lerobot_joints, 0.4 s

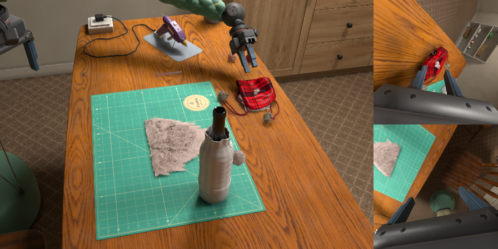R joints 112 30 -92 97 110 -97 68, 751 -27 373, 0 0 -100, 0 -100 0, 110. L joints 80 61 -88 51 -43 50 32, 987 727 70, 65 -45 -61, 58 -23 78, 42. Torso joints 531. Camera 1446 -396 861, -41 62 -67, 83 55 0
{"right_j1.pos": 112.5, "right_j2.pos": 29.7, "right_j3.pos": -91.8, "right_j4.pos": 96.8, "right_j5.pos": 110.2, "right_j6.pos": -96.6, "right_j7.pos": 68.0, "right_grip.pos": 100, "left_j1.pos": 80.1, "left_j2.pos": 60.6, "left_j3.pos": -88.1, "left_j4.pos": 50.8, "left_j5.pos": -42.7, "left_j6.pos": 49.7, "left_j7.pos": 32.1, "left_grip.pos": 38, "t1.pos": 531.0}

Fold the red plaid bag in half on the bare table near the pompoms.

{"right_j1.pos": 112.4, "right_j2.pos": 29.6, "right_j3.pos": -91.8, "right_j4.pos": 96.7, "right_j5.pos": 110.1, "right_j6.pos": -96.6, "right_j7.pos": 68.0, "right_grip.pos": 100, "left_j1.pos": 93.2, "left_j2.pos": 59.8, "left_j3.pos": -105.3, "left_j4.pos": 57.1, "left_j5.pos": -62.5, "left_j6.pos": 45.8, "left_j7.pos": 77.8, "left_grip.pos": 48, "t1.pos": 530.7}
